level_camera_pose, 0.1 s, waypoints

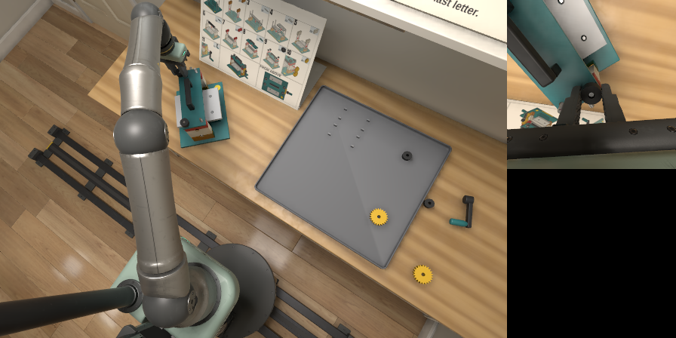R -350 818 583, 0 100 0, -95 0 31, 26. Base. Camera 958, -13 95 29, 99 14 0
R413704396500600500405500531026 B500500500

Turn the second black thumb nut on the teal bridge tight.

R413705396501600500427501568016
